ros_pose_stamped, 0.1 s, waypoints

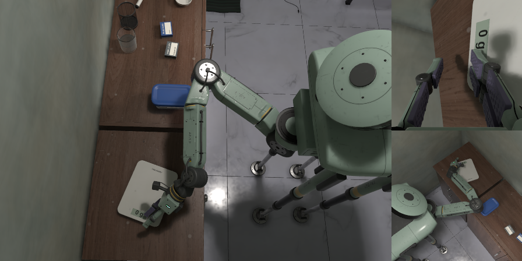R 705 278 61, 63 49 -60, -16 -68 -72, 40. Camera 585 421 1322, -3 -36 -93, -100 -2 4
pose: {position: {x: 0.7047, y: 0.2784, z: 0.0606}, orientation: {x: -0.872, y: 0.203, z: -0.280, w: 0.347}}
gripper: {position: 0.0401}

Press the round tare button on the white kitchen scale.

pose: {position: {x: 0.7048, y: 0.2782, z: 0.0537}, orientation: {x: -0.872, y: 0.205, z: -0.278, w: 0.347}}
